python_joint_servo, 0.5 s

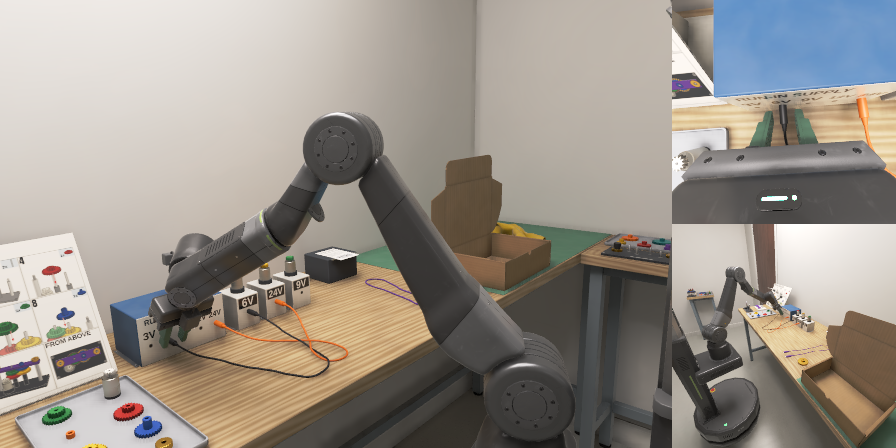R joints -20 43 77 -29 34 50, 729 115 50, 54 -9 -84, -17 -99 0, 30. Torso joints 358. Base. Camera -118 701 476, 58 -79 -20, -81 -58 -4
arm.servo_j([-0.343, 0.756, 1.338, -0.502, 0.588, 0.866])
arm.gripper.move(0.030)
torso.move(0.358)
base.move(0.000, 0.000, 0.000)

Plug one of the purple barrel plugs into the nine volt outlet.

arm.servo_j([-0.346, 0.674, 1.398, -0.544, 0.673, 0.998])
